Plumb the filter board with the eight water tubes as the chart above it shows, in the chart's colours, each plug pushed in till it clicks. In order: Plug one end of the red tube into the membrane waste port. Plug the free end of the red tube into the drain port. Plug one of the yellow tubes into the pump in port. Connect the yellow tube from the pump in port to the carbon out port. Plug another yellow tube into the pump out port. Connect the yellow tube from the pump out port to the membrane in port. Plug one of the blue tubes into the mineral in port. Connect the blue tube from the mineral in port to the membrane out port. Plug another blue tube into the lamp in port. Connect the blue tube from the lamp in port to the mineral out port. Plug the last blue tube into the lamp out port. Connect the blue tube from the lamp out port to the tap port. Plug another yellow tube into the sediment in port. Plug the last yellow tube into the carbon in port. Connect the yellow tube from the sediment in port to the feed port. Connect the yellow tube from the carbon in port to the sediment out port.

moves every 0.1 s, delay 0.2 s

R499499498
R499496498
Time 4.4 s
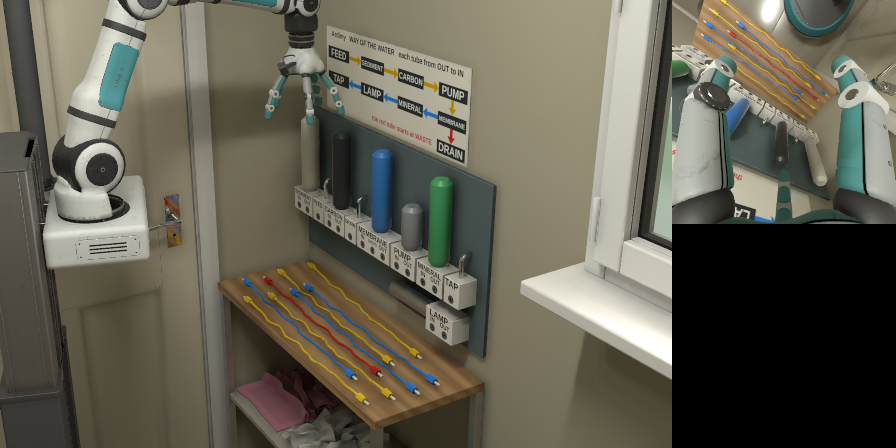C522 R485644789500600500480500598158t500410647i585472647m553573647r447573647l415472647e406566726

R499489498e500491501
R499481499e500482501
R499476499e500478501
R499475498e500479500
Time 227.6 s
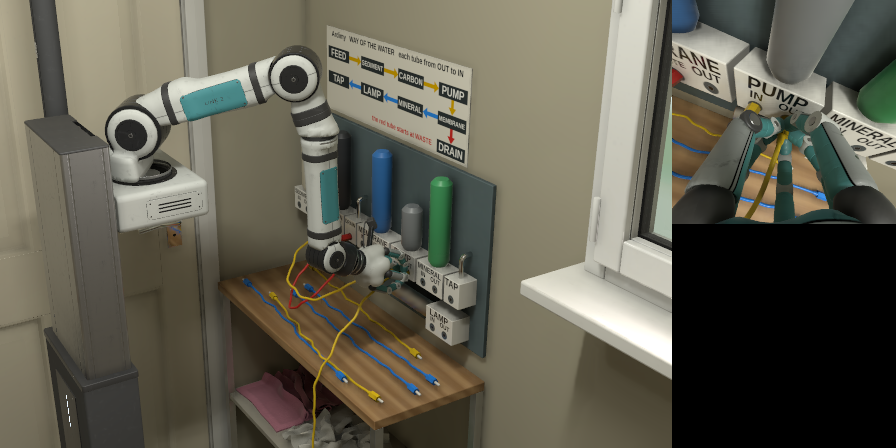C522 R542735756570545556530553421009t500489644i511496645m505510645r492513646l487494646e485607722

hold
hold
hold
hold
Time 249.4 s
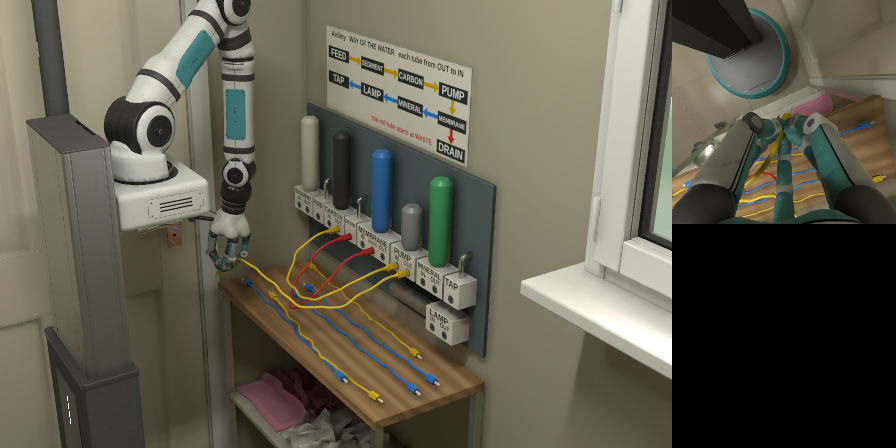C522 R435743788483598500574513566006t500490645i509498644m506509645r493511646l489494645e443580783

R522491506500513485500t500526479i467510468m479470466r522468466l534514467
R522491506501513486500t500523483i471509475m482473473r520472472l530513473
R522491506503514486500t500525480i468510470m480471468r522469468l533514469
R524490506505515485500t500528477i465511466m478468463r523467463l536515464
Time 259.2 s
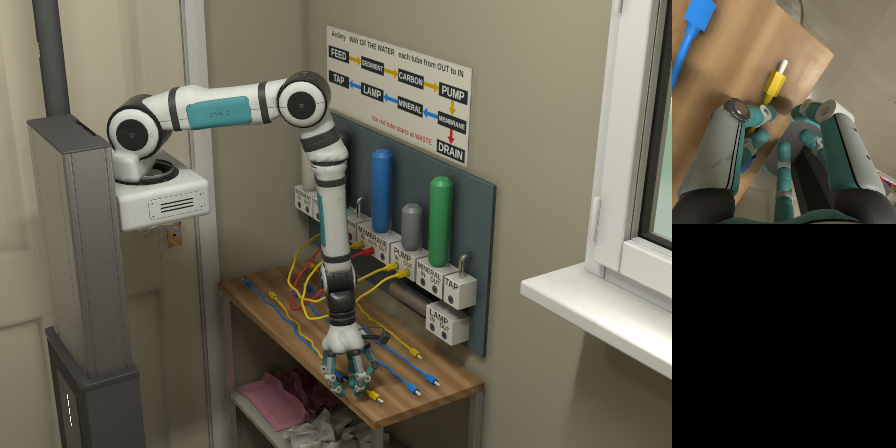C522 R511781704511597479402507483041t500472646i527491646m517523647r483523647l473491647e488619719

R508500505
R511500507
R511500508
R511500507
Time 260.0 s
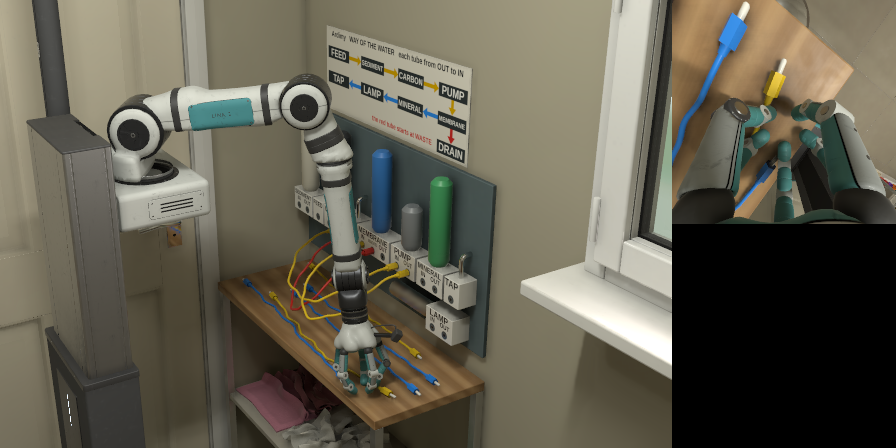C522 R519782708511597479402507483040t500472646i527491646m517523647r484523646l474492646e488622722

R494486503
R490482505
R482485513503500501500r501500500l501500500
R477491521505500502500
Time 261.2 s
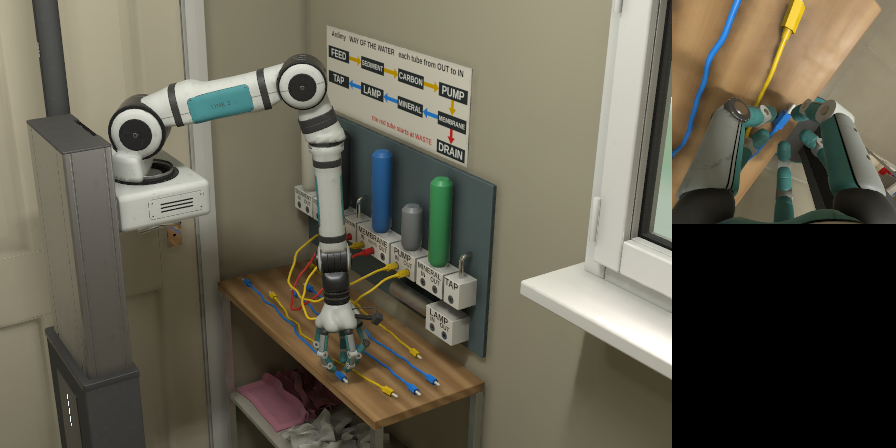C522 R507775721506599488401504483040t500472646i527491646m517523647r484523647l474491647e487613729

hold
hold
hold
R498506501500500499500
R498513501
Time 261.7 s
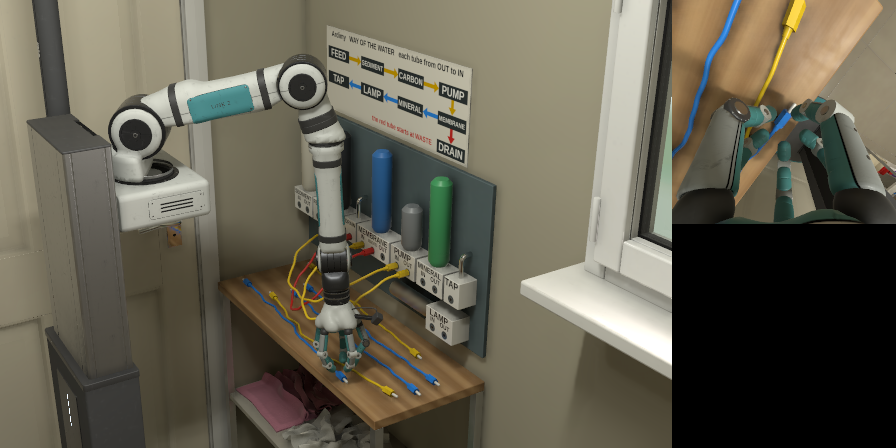C522 R507775721506599488401504483040t500472646i527491646m517523647r484523647l474491647e487613729

R498514501
R499511500
R499508500
R500506499
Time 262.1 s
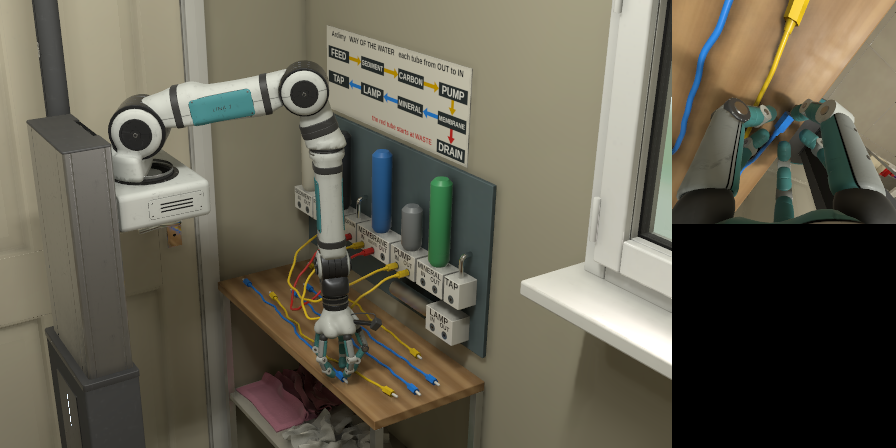C522 R506780722507599488402504483040t500472646i527491646m517523647r484523647l474491647e488617729

R500503500501501499500
R499502500
R499502500500500500500r499500500l499500500
hold
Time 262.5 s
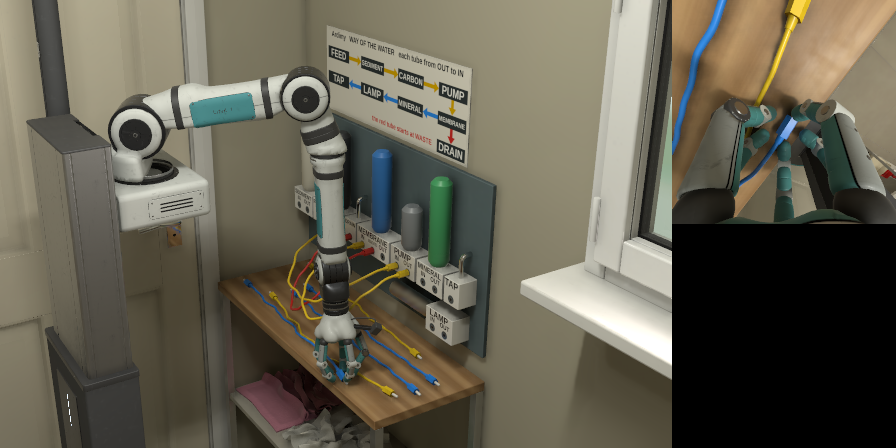C522 R506782722507599488401505484040t500472646i527491646m517523647r484522647l474491647e488619729

hold
Rt500501500i499500500m499499500r500499500l501501500
Rt500505500i496501500m497496500r502496500l504501500
Rt500508500i492502500
Rt500504500i491503500m497496500r502496500l504501500
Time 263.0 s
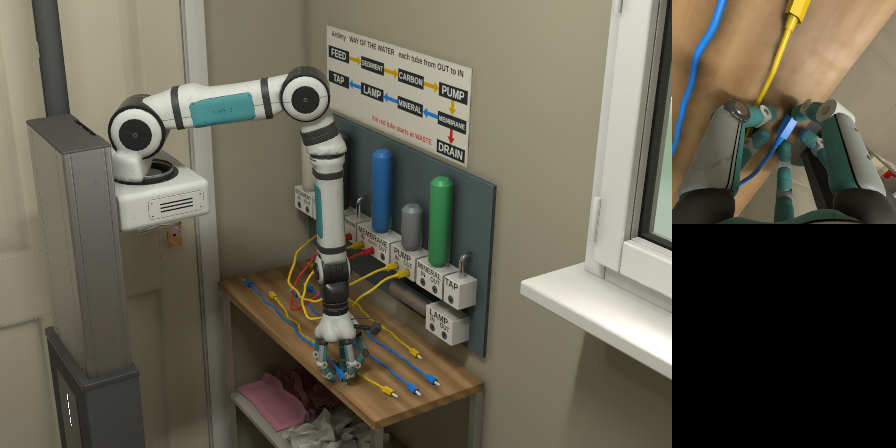C522 R506782722507599487401505484040t500472646i527492646m517523647r484522646l474491646e488619729

Rt500505500i495501500m497496500r503496500l505502500
Ri494501500m497496500r503496500
Rt500501500i496500499m499499500r501499500l501501500
Rt500506497i486503494m494491495r506492495l509503495
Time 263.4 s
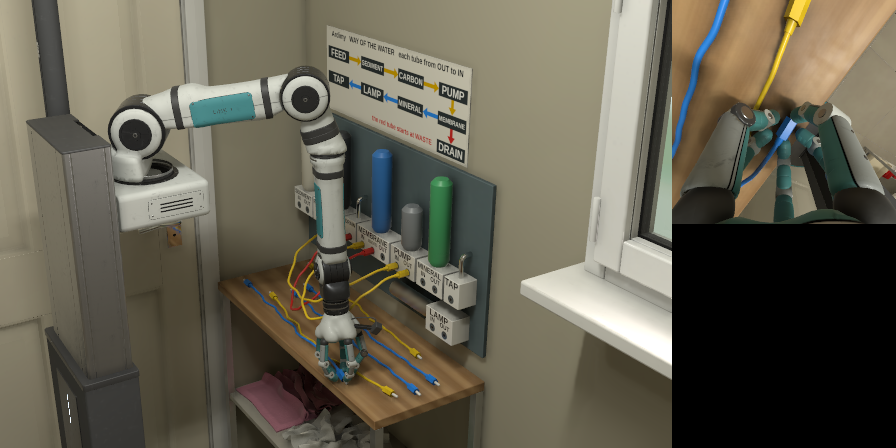C522 R507782721508599487401505484027t500479646i524493647m513518647r487517647l479493647e488619729

Rt500513492i476506487m489484488r512484488l519506488
Rt500517490i471508482m486480484r515479483l523507484
Ri470509482m488484486r515480484l523508484
Rt500512492i468510479m486482483r516479482l524509482
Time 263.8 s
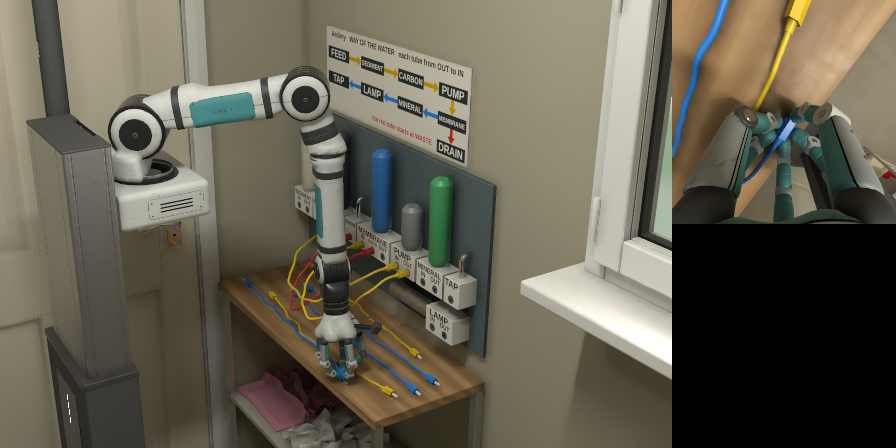C522 R507782721508599487401505484013t500488642i523493646m508511643r489514645l484494645e488619730

Rm486481483r516478481l525510482
Rt500515490i465512475m484477478r519475477l529511478
R497501501t500518486i460513468m481473472r522471470l533513471
R497499500t500519486i459513467m481472470r522470469l534513470
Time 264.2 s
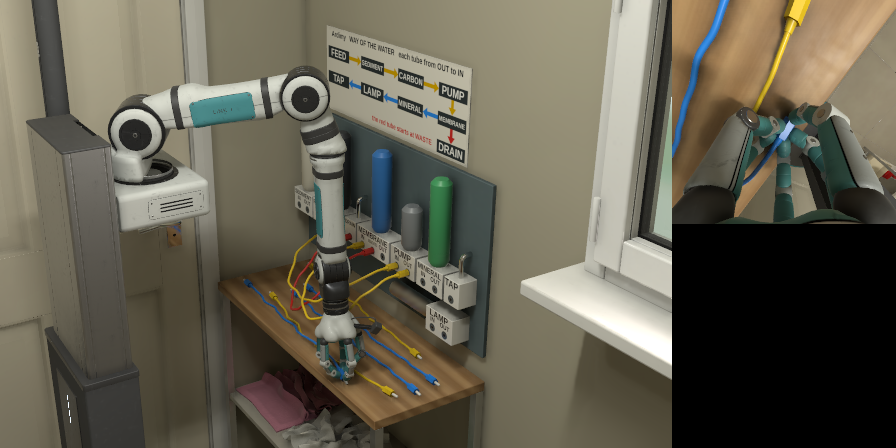C522 R507782721508599487401505484012t500489642i522493646m508511643r489514644l485494644e488619730

R498496500m481472470
R498492500t500519485i464512470m481473471l534512470
R499485500i464513469
R499479499
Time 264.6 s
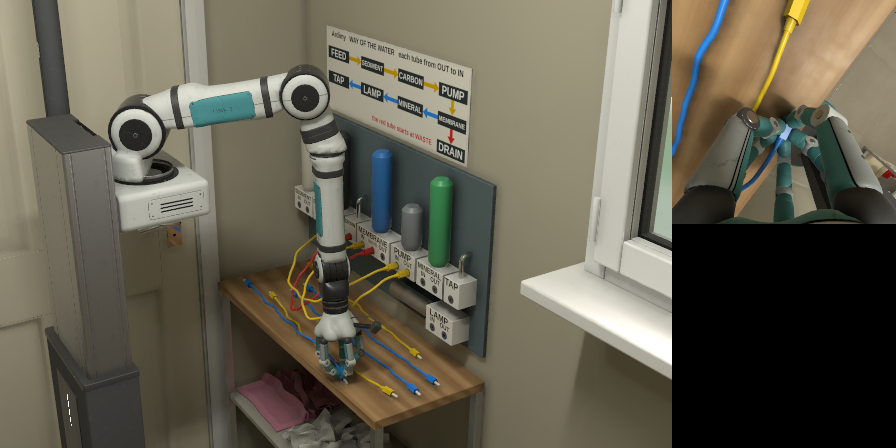C522 R506781722507599487401505484011t500489641i518494644m507511643r490513644l485495644e488618730

R499471498
R499465497i463513467
R500460496
R500458495
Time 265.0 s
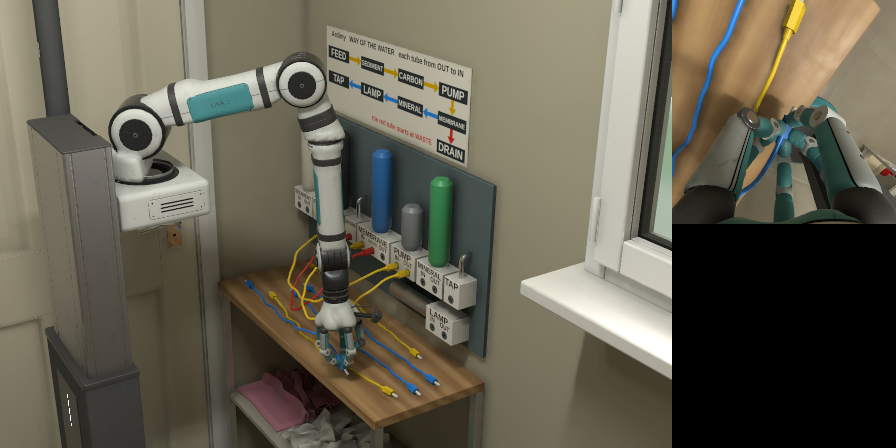C522 R507773721507599488401505484009t500490640i518494645m506510642r491513644l487493643e486610729

R501455494501498499500
R501454494502496498500
R500456493503492496500
R500459493504487494500
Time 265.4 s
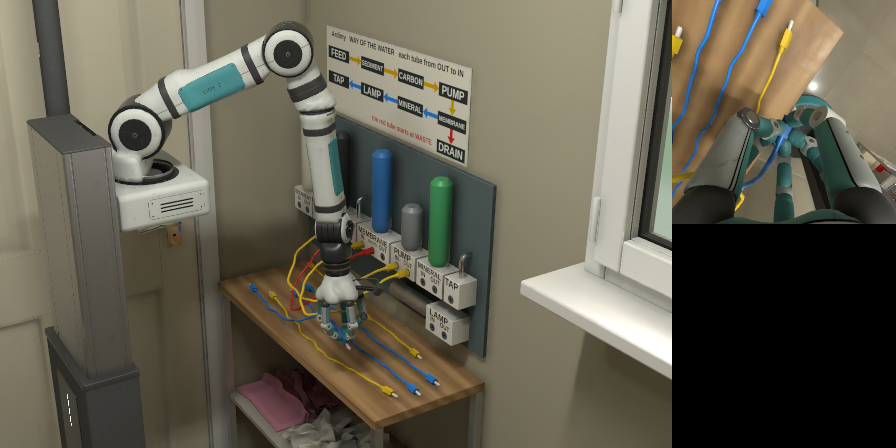C522 R508754720508599488402506483009t500490640i518494645m506510642r491513644l487493643e479593727

R500467494503487493500
R500477496502491495500
R499482498502493496500
R499483498502493496500
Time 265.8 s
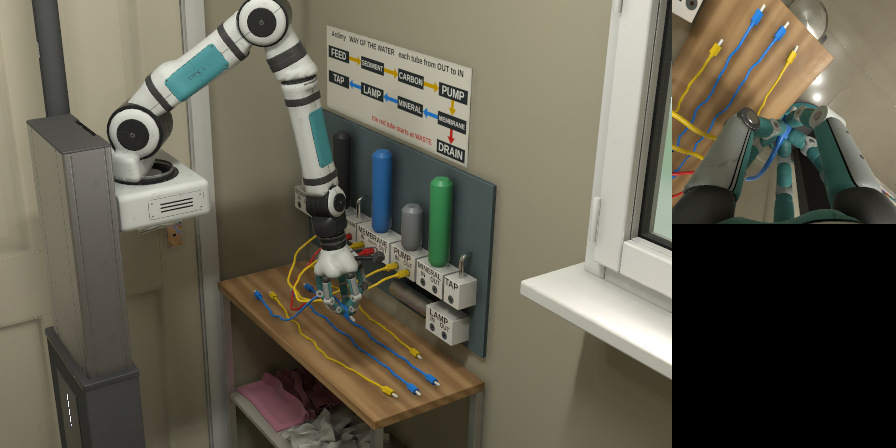C522 R509737717518598495406515468009t500490640i518494645m506510642r491513644l487493643e468578723

R499479497501492494500
R499471495501489491500
R500464495501487489500
R500461494500486488500
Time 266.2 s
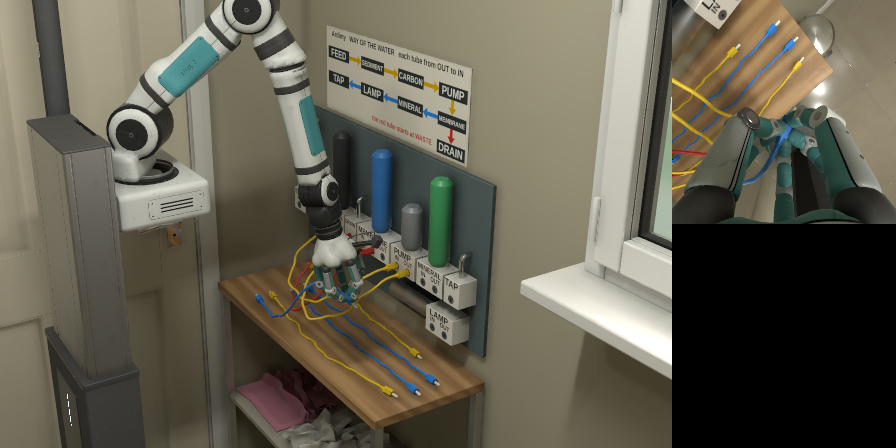C522 R510727716526597500413523457009t500490640i518494645m506510642r491513644l487493643e458569720

R500460495500485487500
R500456496500483486500
R500451495499482485500
R500446495498480484500
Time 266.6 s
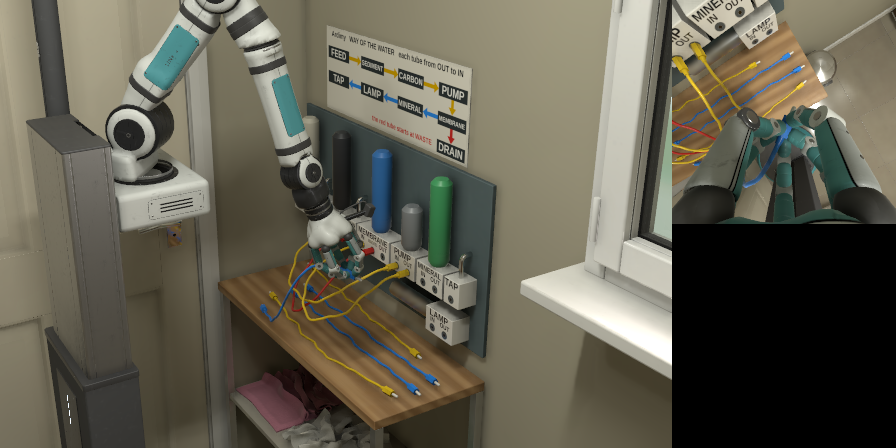C522 R510712714541591506427536442009t500490640i518494645m506510642r491513644l487493643e447561718

R499443496496478484500
R499441497495476484500
R499441497493475485500
R499442497491475486500
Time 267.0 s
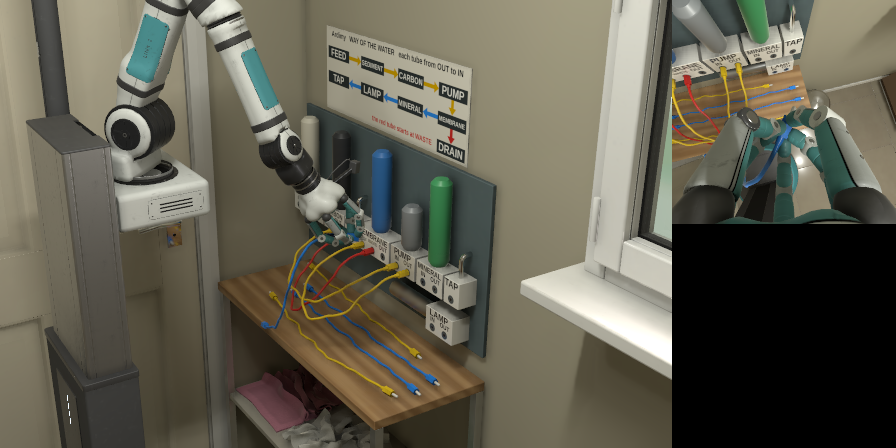C522 R511689713557580518458547422009t500490640i518494645m506510642r491513644l487493643e426552719

R499443498489475487500
R499444499487475489500
R496454499487477492500
R492475499489482494500
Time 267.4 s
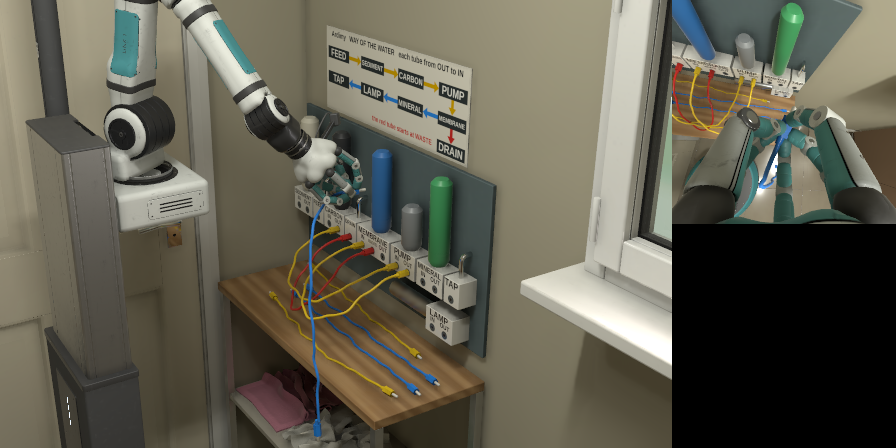C522 R510664712564570530499540408009t500490640i517494645m506510642r491513644l487493643e406548726

R492503500492488496500
R496534502496494498500
R500555503
R503562503
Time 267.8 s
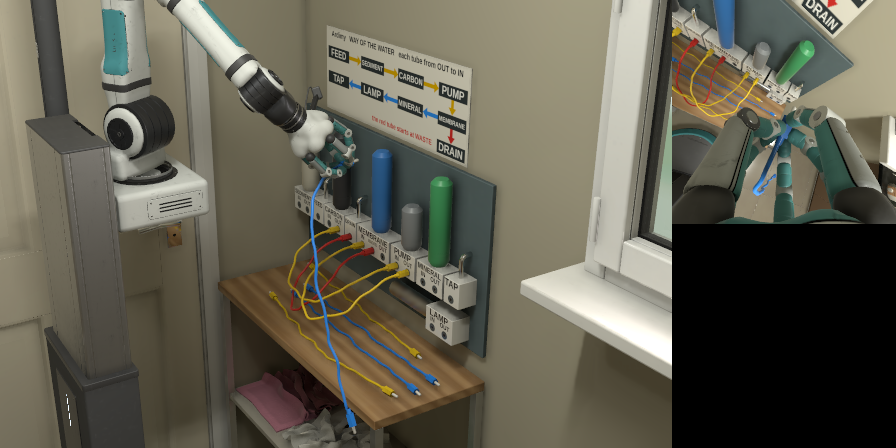C522 R507653712562570535528522407009t500490640i517494645m506510642r491513644l487493643e398548730

R504561503
R504560505
R505560507
R508559509
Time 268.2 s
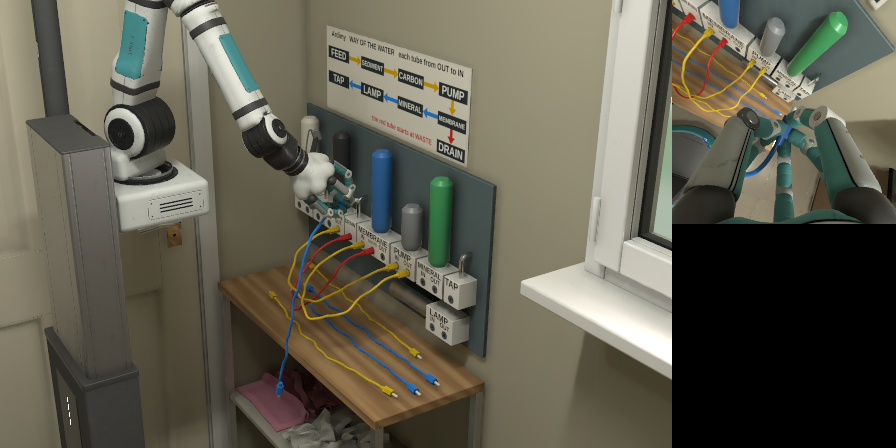C522 R508681714562570536530522407009t500490640i517494645m506510642r491513644l487493643e425552716

R513557512
R518554517
R523550521
R529546525
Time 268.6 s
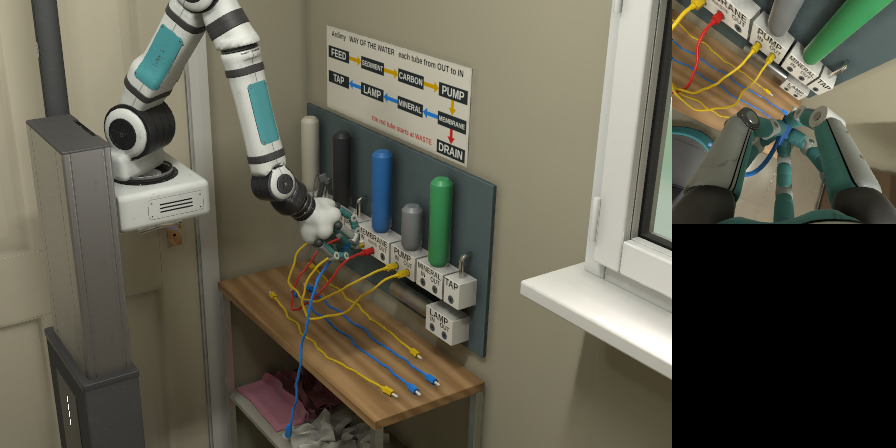C522 R512703718562570536530522407009t500490640i517494645m506510642r491513644l487493643e445562708

R534541528
R539535528
R538528526
R533518522
